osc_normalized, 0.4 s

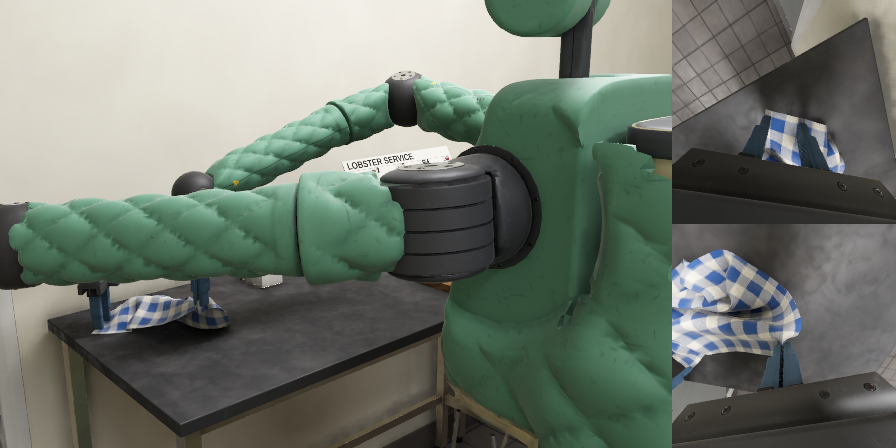R 711 218 92, -1 1 -100, -88 -47 0, 2. L 911 342 22, 0 0 -100, 77 -64 0, 37. Base. Camera -459 851 583, 74 -62 -25, -64 -77 -1

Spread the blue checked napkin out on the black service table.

[-0.002, -0.001, 0.002, 0.000, 0.000, 0.000, 1.00, 0.004, -0.004, -0.054, -0.003, 0.007, 0.019, 0.33, 0.000, 0.000, 0.000]
